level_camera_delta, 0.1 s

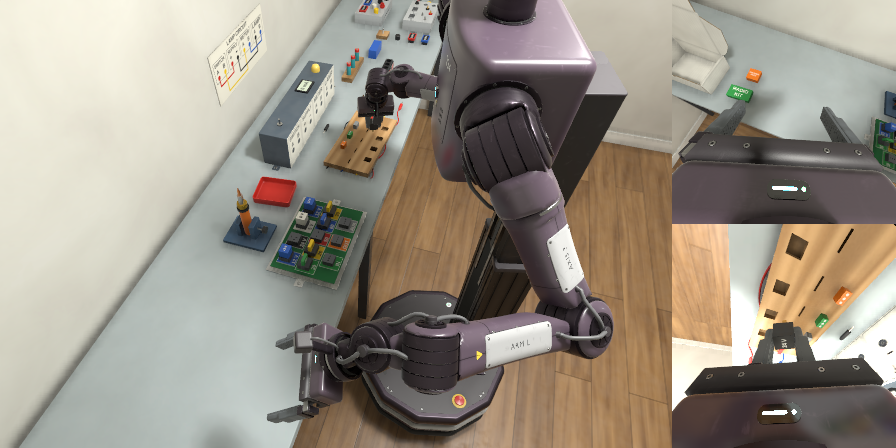R 99 948 1209, -1 95 31, -100 1 -6, 27. L -111 729 273, -75 66 2, 3 -1 100, 110. Base. Camera 1051, -2 77 64, 100 3 0

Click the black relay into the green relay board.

R477500465499471500489 L500500500500500500500 B500500500
